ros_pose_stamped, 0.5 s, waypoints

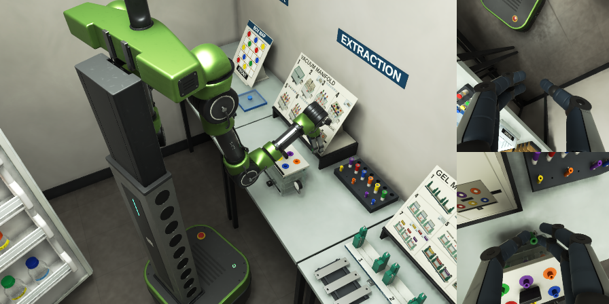R 532 -297 965, 8 -21 -97, -47 -87 15, 11, tips 0 -12 146, 12 19 146, -12 11 148. L 202 482 946, 7 -12 -99, -50 86 -14, 22, tips 0 20 146, 12 -19 146, -12 -18 146. Base. Camera -482 -950 2148, 45 54 -71, 72 -69 -7
right_pose: {position: {x: 0.5320, y: -0.2972, z: 0.9648}, orientation: {x: 0.966, y: -0.235, z: 0.064, w: 0.092}}
right_gripper: {position: 0.0105}
right_thumb: {thumb_x: 0.0000, thumb_y: -0.0124, thumb_z: 0.1455}
right_index: {index_x: 0.0115, index_y: 0.0191, index_z: 0.1464}
right_middle: {middle_x: -0.0115, middle_y: 0.0113, middle_z: 0.1481}
left_pose: {position: {x: 0.2024, y: 0.4817, z: 0.9460}, orientation: {x: -0.260, y: 0.963, z: -0.066, w: 0.018}}
left_gripper: {position: 0.0222}
left_thumb: {thumb_x: 0.0000, thumb_y: 0.0204, thumb_z: 0.1458}
left_index: {index_x: 0.0115, index_y: -0.0192, index_z: 0.1462}
left_middle: {middle_x: -0.0115, middle_y: -0.0185, middle_z: 0.1464}
base: {forward: 0.0000, left: 0.0000, turn_left: 0.000}

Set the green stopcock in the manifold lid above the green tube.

right_pose: {position: {x: 0.4965, y: -0.2335, z: 0.9981}, orientation: {x: 0.903, y: -0.415, z: 0.047, w: 0.099}}
right_gripper: {position: 0.0081}
right_thumb: {thumb_x: 0.0000, thumb_y: -0.0117, thumb_z: 0.1447}
right_index: {index_x: 0.0115, index_y: 0.0196, index_z: 0.1468}
right_middle: {middle_x: -0.0115, middle_y: 0.0088, middle_z: 0.1473}
left_pose: {position: {x: 0.2025, y: 0.4819, z: 0.9459}, orientation: {x: -0.260, y: 0.963, z: -0.066, w: 0.018}}
left_gripper: {position: 0.0223}
left_index: {index_x: 0.0115, index_y: -0.0193, index_z: 0.1461}
left_middle: {middle_x: -0.0115, middle_y: -0.0189, middle_z: 0.1460}
